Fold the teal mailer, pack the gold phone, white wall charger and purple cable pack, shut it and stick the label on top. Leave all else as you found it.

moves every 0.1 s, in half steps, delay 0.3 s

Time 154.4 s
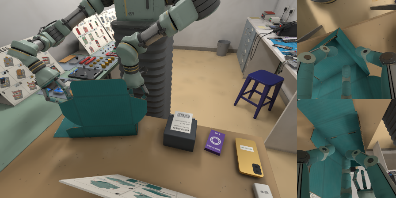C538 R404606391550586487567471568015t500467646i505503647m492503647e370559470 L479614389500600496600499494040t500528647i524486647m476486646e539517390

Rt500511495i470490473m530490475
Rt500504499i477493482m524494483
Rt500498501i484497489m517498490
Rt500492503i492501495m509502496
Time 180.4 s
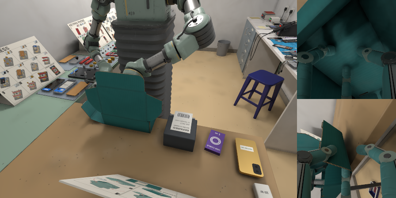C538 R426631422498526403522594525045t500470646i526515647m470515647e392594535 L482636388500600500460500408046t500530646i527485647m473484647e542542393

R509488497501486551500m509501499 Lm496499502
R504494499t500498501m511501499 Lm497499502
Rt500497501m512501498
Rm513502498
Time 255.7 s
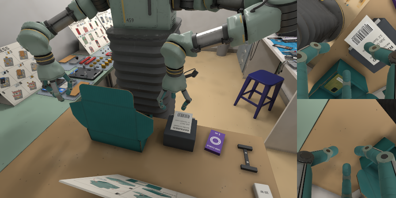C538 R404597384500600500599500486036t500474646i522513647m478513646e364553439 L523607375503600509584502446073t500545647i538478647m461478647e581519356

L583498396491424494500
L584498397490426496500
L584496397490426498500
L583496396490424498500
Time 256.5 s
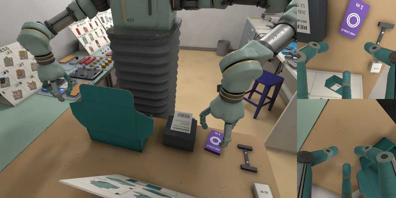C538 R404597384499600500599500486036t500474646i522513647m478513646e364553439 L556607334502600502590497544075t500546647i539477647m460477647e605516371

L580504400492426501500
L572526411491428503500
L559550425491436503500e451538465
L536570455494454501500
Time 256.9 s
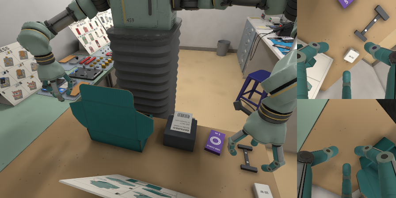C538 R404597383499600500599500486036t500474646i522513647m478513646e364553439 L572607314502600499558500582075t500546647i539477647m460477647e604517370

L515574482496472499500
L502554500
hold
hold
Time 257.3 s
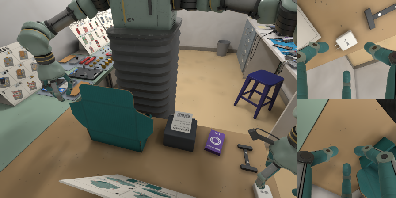C538 R404597383499600500599501486036t500474646i522513647m478513646e364553439 L582618300501600496523504597075t500546647i539477647m460477647e597524365

hold
hold
hold
L497498504
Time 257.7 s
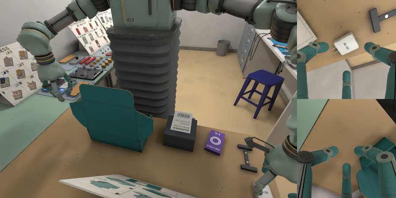C538 R404597384499600500599500486036t500474646i522513647m478513646e364553439 L582623300501600495520504598075t500546647i539477647m460477647e594528363

L495496503
hold
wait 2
L498518502
L498540502
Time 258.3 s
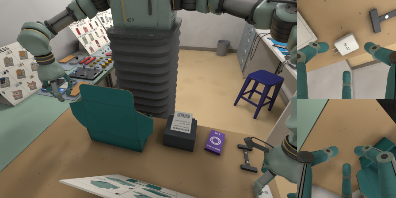C538 R404597383499600500599500486036t500474646i522513647m478513646e364553439 L582623300501600495520504598075t500546647i539477647m460477647e594528363

L500554502
L500550502
L500542502
L499530504
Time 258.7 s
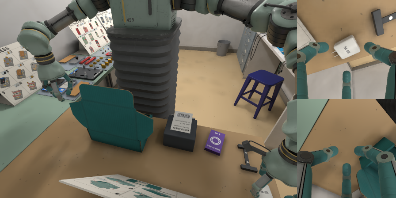C538 R404597384499600500599500486036t500474646i522513647m478513646e364553439 L581628300501600495520504598075t500546647i539477647m460477647e592531363

L499516504
hold
hold
hold
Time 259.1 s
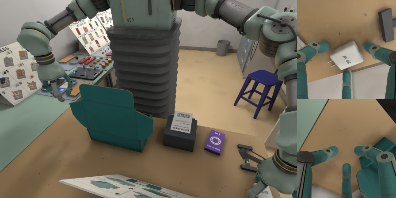C538 R404597383499600500599500486036t500474646i522513647m478513646e364553439 L582636300501600496520504598075t500546647i539477647m460477647e589537362

Lt500501500
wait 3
Lt500492500i493504500m508504500
Lt500488500i490506500m511506500
L502496502t500488500i490506500m511506500
Lt500495500i496502500m504502500
Lt500495499i493504498m507504498
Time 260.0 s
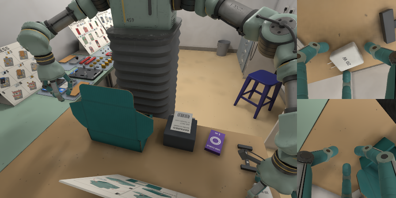C538 R404597383499600500599500486036t500474646i522513647m478513646e364553439 L582636300502600495520504598073t500545647i538478647m462478647e588538362

Lt500489497i486508495m514508495
Lt500484495i480512492m520512492
hold
L499492504m518510492
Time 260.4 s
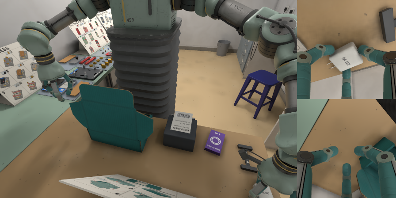C538 R404597383499600500599500486036t500474646i522513647m478513646e364553439 L582636300501600495520504598051t500533647i529483646m472484647e588538362

L499486504t500486495i482509493
L499472504m518509493
L497454504
L497442504e513460498
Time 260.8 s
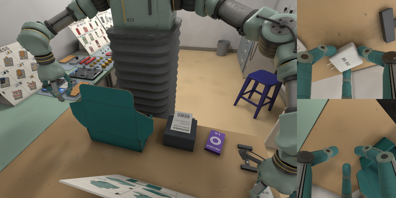C538 R404597383499600500599500486036t500474646i522513647m478513646e364553439 L582636300501600495520504598045t500531646i527485646m474486646e588538362

L499440504
L499452504
hold
hold
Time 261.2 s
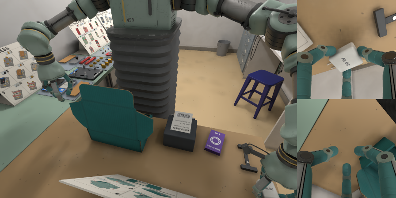C538 R404597383499600500599500486036t500474646i522513647m478513646e364553439 L582628300502600495520505598045t500531646i526485646m474486646e592533363

L500496502
hold
L497490504500502500500
L497460504500508500500
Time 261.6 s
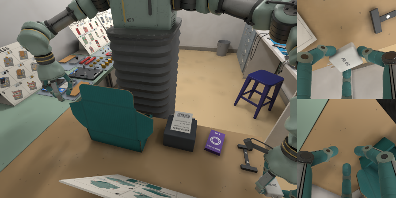C538 R404597383499600500599501486036t500474646i522513647m478513646e364553439 L582624300502600495520504598045t500531646i526485646m474486646e594529363

L495426507500516500500
L473410528500534498500
L448418554502554498500
L422446576505570497500e528460517
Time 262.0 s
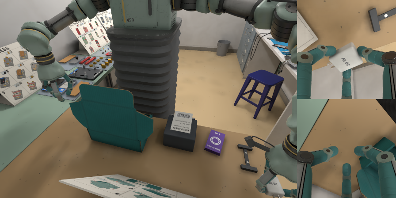C538 R404597383499600500599500486036t500474646i522513647m478513646e364553439 L582620300501600495523504597045t500531646i526485646m474486646e594527363

L410472586505576497500e512474512
L403492593505576497500e505486505
L405498593504576499500e496498497
L405496593504576499500e488498490
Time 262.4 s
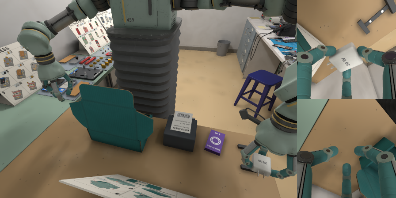C538 R405596384499600500599501486036t500474646i522513647m478513646e364553439 L571607310501600496557503582045t500531646i526485646m474486646e602518368

L403496593504576501500e480496484
L403496595504576501500
L405498593504576501500m519508492
L405496593504576499500
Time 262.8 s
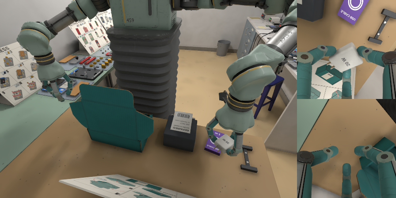C538 R404597383499600500599500486036t500474646i522513647m478513646e364553439 L553607328501600497590500544045t500531646i526485646m474486646e602516369

L405498593504576501500
L403498593504576501500
L403498591504576501500
L398496586502578502500
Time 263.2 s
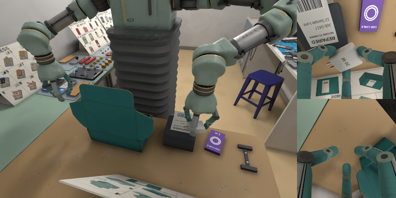C538 R404597384499600500599500486036t500474646i522513647m478513646e364553439 L534607345501600499600499495045t500530646i527485646m474485646e596516364

L394498577504578503500
L386498560504580503500
L377496542504578503500
L372498525502578502500
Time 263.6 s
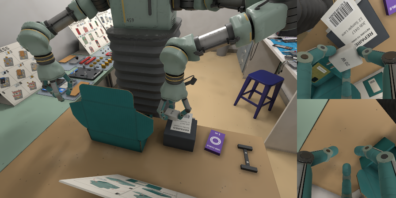C538 R404597383499600500599500486036t500474646i522513647m478513646e364553439 L515607362500600501584500446045t500530646i527485646m474485646e581518356

L370498514502576502500
L371498508501576504500
L371496508503576505500
L373498509503576505500
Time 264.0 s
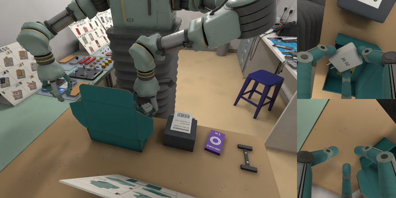C538 R404597383500600500599500486036t500474646i522513647m478513646e364553439 L491607369500600502545502411045t500530646i527485646m474485646e556519349

L379504508501574504500i481509492
L406522506501562506500
L437540503501546504500
L471556501499526504500
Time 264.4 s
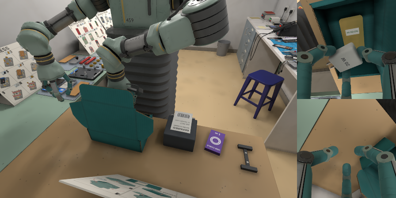C538 R404597384500600500599500486036t500474646i522513647m478513646e364553439 L466607371500600505496505400045t500530646i527485646m474485646e532523349

L492562501
L504570501
L504574503
L502566502
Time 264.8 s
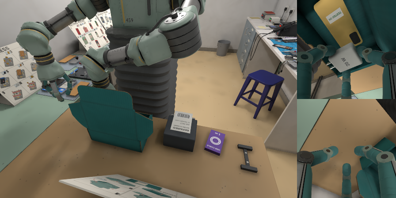C538 R404597384500600500599500486036t500474646i522513647m478513646e364553439 L454616371500600505469505405045t500530646i527485646m474485646e519532353

L502550502
L502534500
L504522501
L504510501
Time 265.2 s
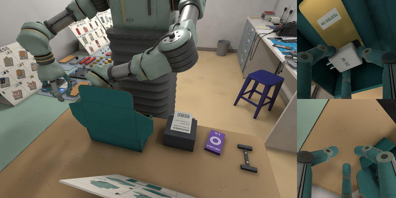C538 R404597384500600500599500486036t500474646i522513647m478513646e364553439 L454629371499600505469505405045t500530646i527485646m474485646e519543355

hold
Li480508492
hold
hold
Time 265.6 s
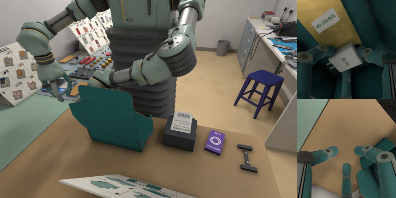C538 R404597384500600500599500486036t500474646i522513647m478513646e364553439 L454634371499600505469505405045t500530646i527485646m474485646e519547357

hold
hold
L506496501
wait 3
L502498500t500491497i485507495m514507495
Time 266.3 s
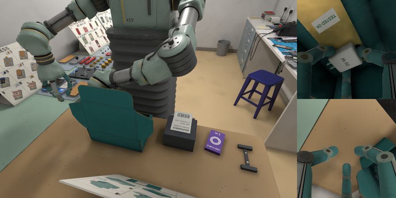C538 R404597384500600500599500486036t500474646i522513647m478513646e364553439 L455633371499600505469504405045t500530646i526484646m474485646e519547357

Lt500497499i495502499m505502499
Lt500501500i501500500m499500500
Lt500502500i502499500m499499500
Lt500503500i502499500m498499500
Lt500504500i503498500m497498500
Lt500506500i505497500m494496500
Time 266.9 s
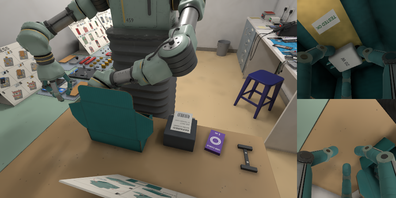C538 R404597384500600500599500486036t500474646i522513647m478513646e364553439 L455634371499600505469504405048t500531646i528484646m472484646e519547357

Lt500505500
hold
Lt500503501
L502494502i501500500
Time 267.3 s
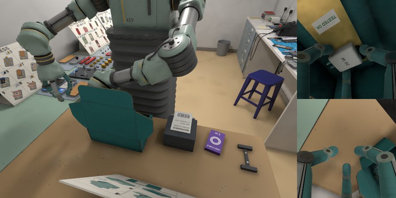C538 R404597384500600500599500486036t500474646i522513647m478513646e364553439 L455634371499600505469504405058t500537646i532481646m468481647e519547357

L502482502
L502464500
L504432501
L504406501
L502398502
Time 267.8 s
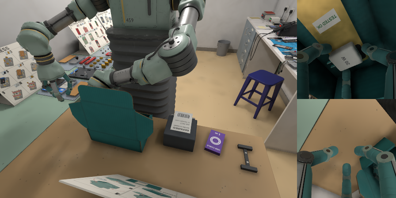C538 R404597384500600500599500486036t500474646i522513647m478513646e364553439 L455633371499600505469504405064t500540647i534480646m466480647e519546356

L502408500t500500499
L502442500
L502474500
hold
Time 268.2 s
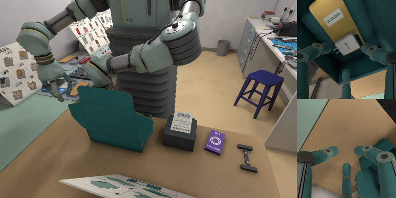C538 R404597384500600500599500486036t500474646i522513647m478513646e364553439 L455618371499600505469504405064t500540647i534480646m466480647e520535353

hold
Lt500500501
L518490499500494500500t500510501i508495500m492496500
L546476494500484498500t500520500i515491500m485492500
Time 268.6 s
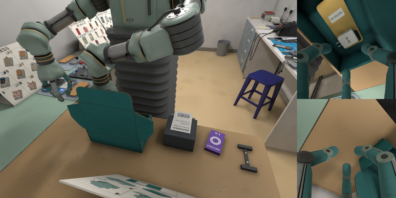C538 R404597384500600500599500486036t500474646i522513647m478513646e364553439 L455611371499600505469504405064t500540646i534480646m466480647e520529352

L579472487500470498500t500521499i518490500m482490500
L611482482498460498500t500517499
L629492479498456498500t500511499
L636496478498454498500t500504500
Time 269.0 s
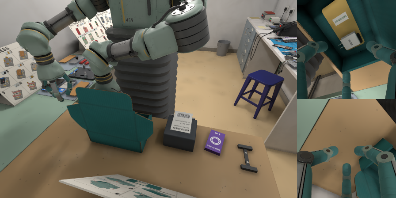C538 R404597384500600500599500486036t500474646i522513647m478513646e364553439 L459608370499600505476504403088t500554647i544474647m456475647e523528351

L634498478500454498500t500497500i501499500
L634498478500454498500
L634498478498454498500t500496500
L634498478498454498500
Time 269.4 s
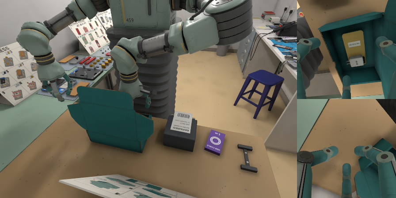C538 R404597383500600500599500487036t500474646i522513647m478513646e364553439 L483607366499600503505503400111t500567646i553470647m447469647e544523348

L633498480498454498500
L633498480498454498500
L633498480498454498500
L632498478498454498500
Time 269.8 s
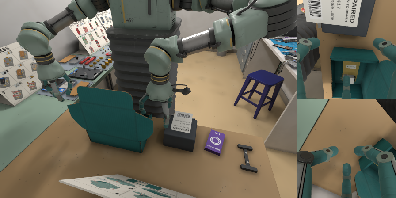C538 R404597384500600500599500486036t500474646i522513647m478513646e364553439 L509607361499600502535503406108t500562646i554469647m447469647e571521352

L632500478498454498500
L630500477498454498500
L621516480498454498500
L604542483498458498500
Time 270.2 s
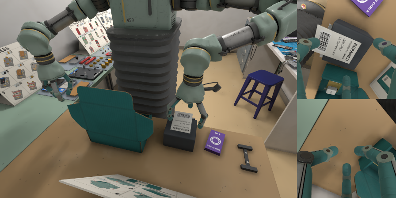C538 R404597384500600500599500486036t500474646i522513647m478513646e364553439 L534607357499600501562502422108t500562646i554469647m447469647e596520364

L575566490500466498500
L537580496498478498500
L510566500498490500500
L498536502
